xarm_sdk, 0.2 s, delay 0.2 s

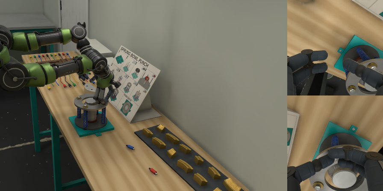R 628 -71 135, 0 0 -100, -85 -52 0, 0, tips 0 -10 128, 12 -2 126, -12 11 132. L 618 121 164, 0 0 -100, 40 -92 0, 24, tips 0 21 129, 12 -20 131, -12 -19 130. Base. Camera 149 -1189 783, 47 77 -44, 87 -48 9
right.set_servo_cartesian([627.7, -71.4, 135.0, -179.9, -0.2, -58.5])
right.set_gripper_position(0)
right.move_thumb(0.0, -9.7, 128.1)
right.move_index(11.5, -1.8, 126.3)
right.move_middle(-11.5, 11.2, 132.1)
left.set_servo_cartesian([617.9, 120.8, 163.8, -179.9, 0.0, 23.6])
left.set_gripper_position(163)
left.move_thumb(0.0, 21.5, 129.2)
left.move_index(11.5, -20.3, 130.6)
left.move_middle(-11.5, -19.4, 130.3)
base.move(0.0, 0.0, 0.0)

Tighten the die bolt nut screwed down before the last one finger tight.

right.set_servo_cartesian([627.4, -73.2, 132.4, -180.1, -0.2, -58.9])
right.set_gripper_position(48)
right.move_thumb(0.0, -15.3, 127.8)
right.move_index(11.5, 3.3, 126.4)
right.move_middle(-11.5, 16.8, 131.9)
left.set_servo_cartesian([618.1, 120.5, 163.6, -179.9, 0.0, 23.6])
left.set_gripper_position(164)
left.move_thumb(0.0, 21.4, 129.3)
left.move_index(11.5, -20.4, 130.5)
left.move_middle(-11.5, -19.7, 130.4)
